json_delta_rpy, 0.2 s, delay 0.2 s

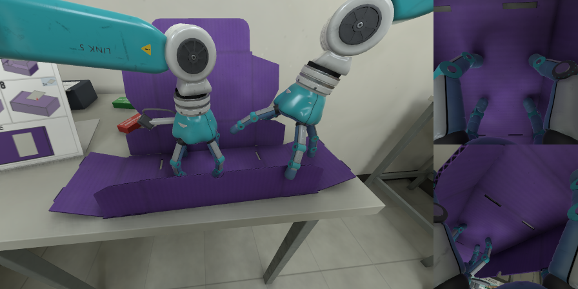R 421 -153 54, -1 33 -94, -99 10 4, 126, tips 0 -92 110, 90 0 112, 0 88 112, -91 0 111. L 430 3 15, -1 -1 -100, 71 70 -1, 80, tips 0 47 123, 46 0 123, 0 -47 123, -46 0 123. Base. Head -6 38. Camera 161 -9 271, 78 -8 -61, -10 -99 0

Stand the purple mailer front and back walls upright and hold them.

{"right": {"position": {"x": -3.0, "y": 1.1, "z": 0.2}, "rotation": {"roll": 3.4, "pitch": 0.0, "yaw": 1.0}}}
